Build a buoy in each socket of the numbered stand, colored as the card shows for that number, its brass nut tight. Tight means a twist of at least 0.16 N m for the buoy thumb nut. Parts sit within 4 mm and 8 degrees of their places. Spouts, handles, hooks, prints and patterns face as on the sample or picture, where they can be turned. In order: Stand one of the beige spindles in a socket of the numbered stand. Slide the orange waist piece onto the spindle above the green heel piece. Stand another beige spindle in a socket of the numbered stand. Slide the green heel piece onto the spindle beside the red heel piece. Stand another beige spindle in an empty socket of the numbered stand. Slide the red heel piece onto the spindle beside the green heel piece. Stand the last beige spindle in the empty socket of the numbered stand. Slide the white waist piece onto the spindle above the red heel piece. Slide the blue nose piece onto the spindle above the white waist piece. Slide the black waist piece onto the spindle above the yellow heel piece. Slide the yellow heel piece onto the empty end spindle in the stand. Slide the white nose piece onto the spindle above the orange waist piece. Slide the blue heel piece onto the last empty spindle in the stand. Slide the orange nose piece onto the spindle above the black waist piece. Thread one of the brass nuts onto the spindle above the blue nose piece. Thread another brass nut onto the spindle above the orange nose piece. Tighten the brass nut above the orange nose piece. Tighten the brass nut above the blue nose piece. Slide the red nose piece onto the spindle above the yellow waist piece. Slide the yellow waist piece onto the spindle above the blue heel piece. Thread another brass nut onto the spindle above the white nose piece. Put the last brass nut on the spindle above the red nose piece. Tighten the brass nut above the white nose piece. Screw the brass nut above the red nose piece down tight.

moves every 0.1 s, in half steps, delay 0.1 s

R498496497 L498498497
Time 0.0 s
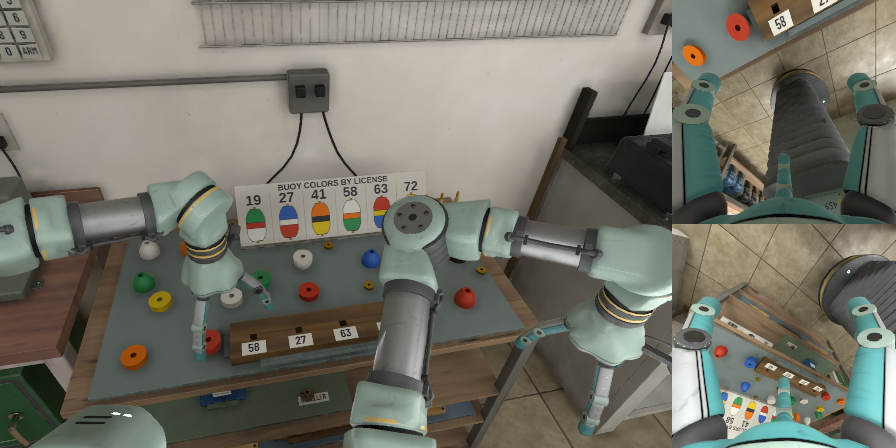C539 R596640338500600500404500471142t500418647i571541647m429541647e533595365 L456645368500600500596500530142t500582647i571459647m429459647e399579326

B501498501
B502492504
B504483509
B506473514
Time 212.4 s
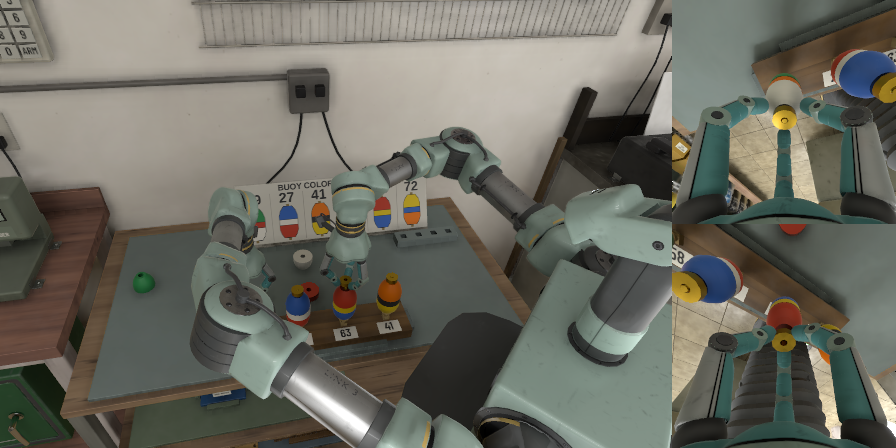C539 R512671414499600500598501522022t500481646i517509646m484509645e571610452 L458674402500600500588500548043t500530646i525485646m474485646e472608333

Rt499511495m513492493 L500496497500370500500t500501500
Rt499511495 L502498499500370500500i501500500
Rt499511495 L503498498500370500500
Rt499511495 L503498498500370500500
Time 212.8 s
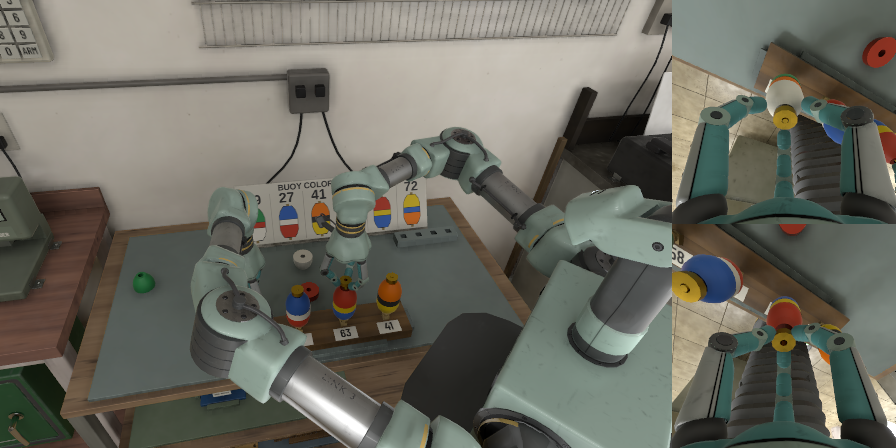C539 R512671414499600500598501522022t500481646i516509646m484509645e571610452 L458674402500600499527500596046t500531647i527484647m473485646e472610333

L502498496500368500500
L500498497501368502500
L500498497501370502500
L503498498500370500500
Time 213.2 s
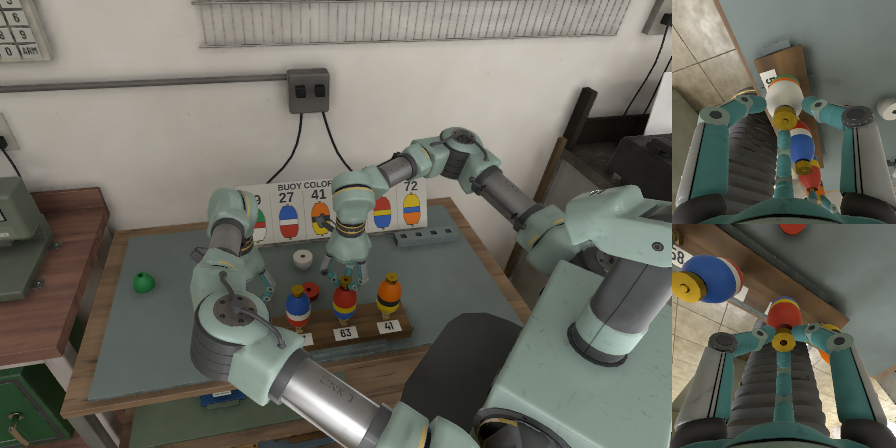C539 R512671414499600500598501522022t500481646i516509646m484509645e571610452 L458674402501600500449500586046t500531647i527484647m473485646e471611333

L503498498500370500500
L503496498500368500500
L500496497500372500500t500496500i496502500m503501501e499522506
L502498496500382500500t500488500i489506500m509505501
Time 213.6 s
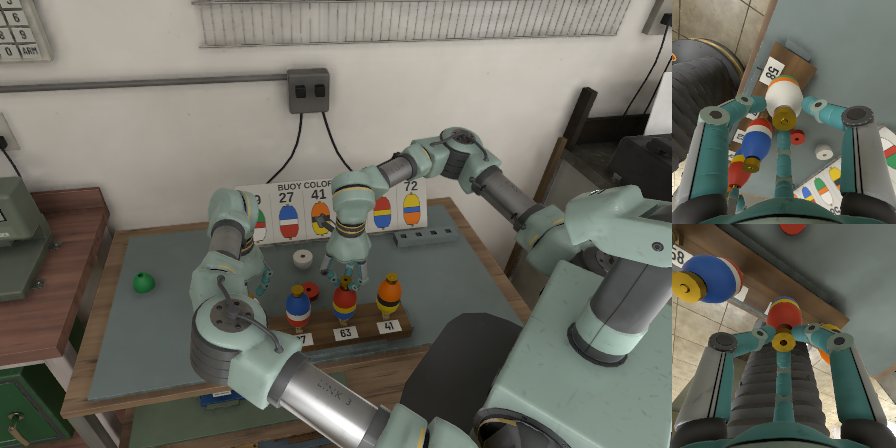C539 R512671414499600500598501522022t500481646i516509646m484509645e571610452 L458674402500600500403500523046t500531647i527484647m473485646e471613332

L502500496500402500500t500488500i489506500m510506500
Ri485492492 L503498498500436500500t500497500i498501499m503502499
Lt500491496i487507494m513508494
Lt500481491i476514486m524514486
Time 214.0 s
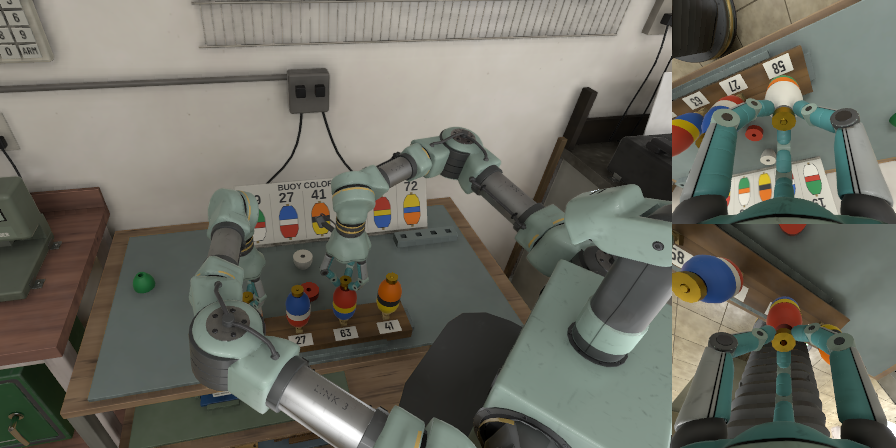C539 R512671414499600500598501522022t500481646i516509646m484509645e571610452 L458674402500600500408500462027t500521647i518489647m481489647e470615332

Lt500473485i467519477m533519477
Lt500472484i467519475m533519475
Lt500472483m533520474
Lt500473484i469517476m532520475
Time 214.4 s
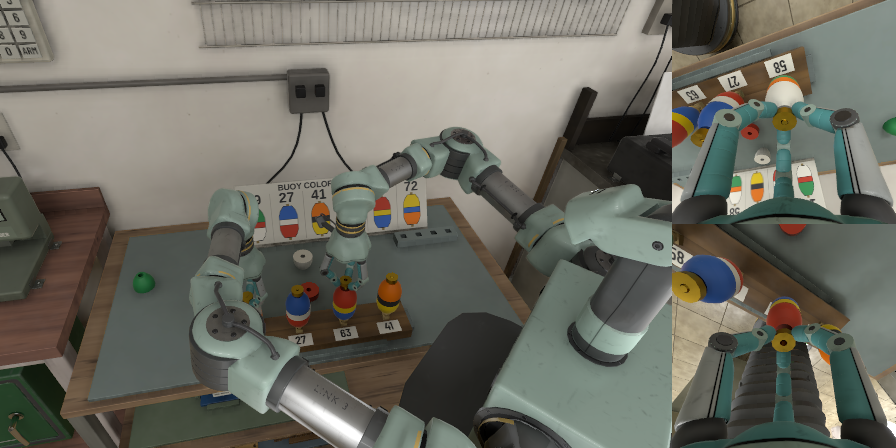C539 R512671414499600500598501522022t500481646i516509646m484509645e571610452 L458674402500600500409500458021t500519646i515492645m484490645e470616332

Lt500474485i469517477m532519476
hold
Lt500475485i470516478m531519477
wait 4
R503504498
R503512498500504500500
R502512499500530500500
R502504499500564500500
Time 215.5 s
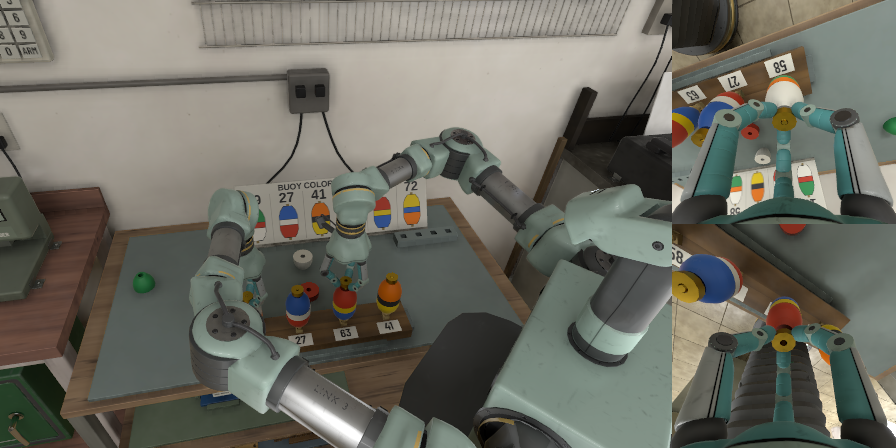C539 R512672413499600500598501521022t500481646i516509646m484509645e571610452 L458674402500600500409500459021t500518645i515491645m483490645e470616332

R502500499500598500500t499512495i485491492m514492493 Li469516477m531520476
R502500499500618500500i486491492m513492493
R500500497500628500500i485491492m514492493 L502496499
R500500497500632500500t499514493i482490490m516491491e490538500
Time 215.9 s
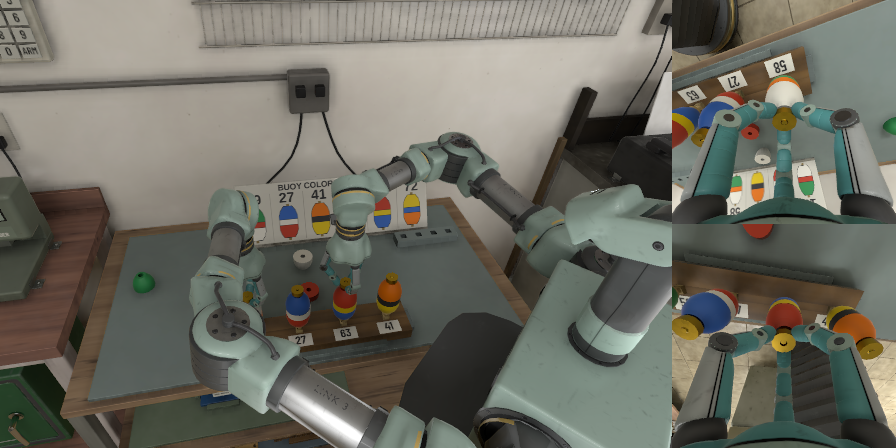C539 R512672414499600500596501472022t500481646i516509646m484509645e571613452 L458674402500600500409500459021t500518645i514490645m483492645e470616332

R500500497500632500500t499516493i481489489m518489490 Lt500474484i470520476m534518474
R502500499500632500500t499516492i480489488m518489489
R502500499500632500500 Lt500473484i470521475m536517473
R502500499500632500500 Lt500472483i470522474m537517472
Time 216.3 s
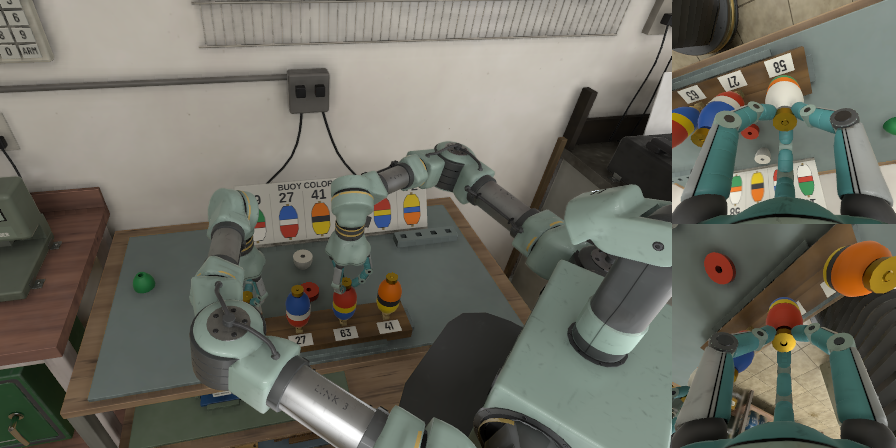C539 R512672414500600501546501411021t500481646i516509646m484509645e570619452 L458674402500600500409500459021t500518645i513490645m482493645e470616332

R502500499500632500500 Li469522473m537518471
R502500499500632500500
R502500496500632500500
R502498496500630500500
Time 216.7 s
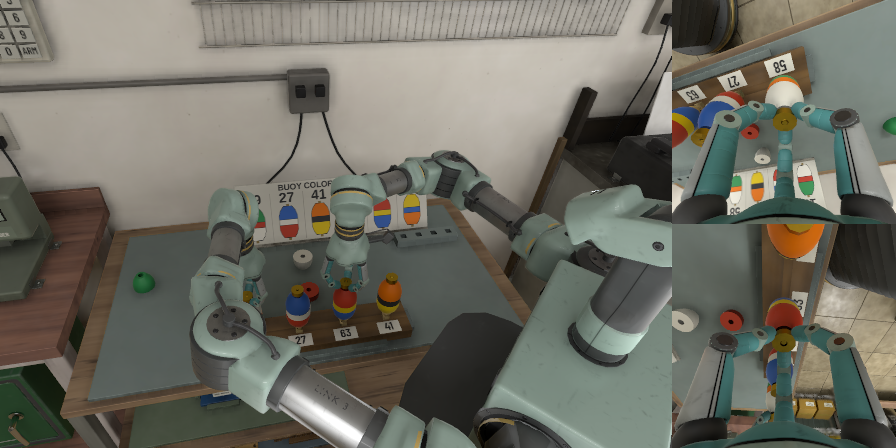C539 R512673414500600501467501406021t500481646i516509646m484509645e569624452 L458674402500600500409500459020t500518645i514490645m482492645e470616332

R502500496500618500500 Li469522474m536518472
R502500499500600500500
R502500499500564500500t500514494i482490490m516490491
Rt500511495i485492492m513491493
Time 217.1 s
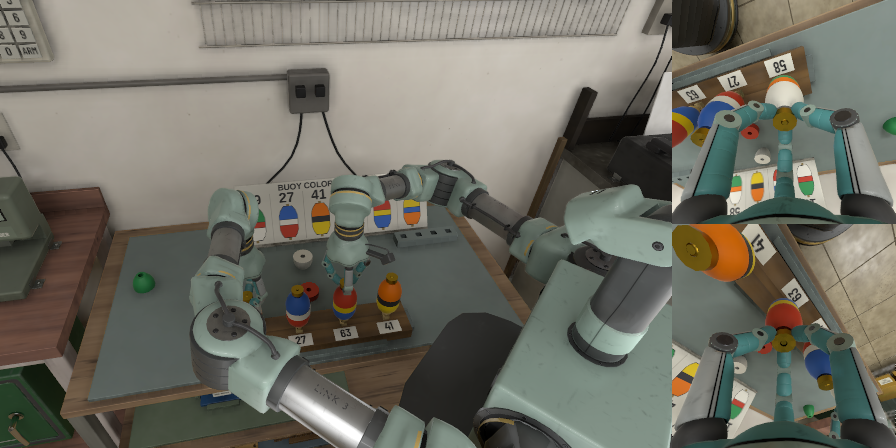C539 R512673413501600500412501452021t500481646i516509646m484509645e568630452 L458674402500600500409500459020t500518645i514490645m482492645e470616332

Rt500504499i495497498m505497498 Lt499472483i470522474m537517472
R502500499500494500500t500499500i501500500m500501500
R502500499500466500500t500498500i502501500m499501500
R502500499500434500500t500497500i503501500m498502500
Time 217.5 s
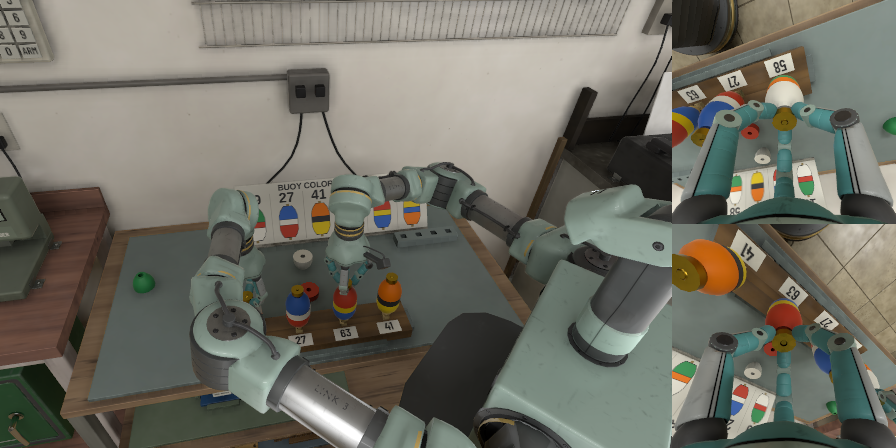C539 R512673413501600500407501464023t500480646i517510646m483510646e568631451 L458674402500600500409500459020t500518645i515491645m483491645e470616332

R502498499500402500500t500496500i503502500m497502500e501480502
R502496499501384502500t500491500i509505500m491505500
R502496499501374502500
R502496499500370500500m494503501 L502494496500504500500
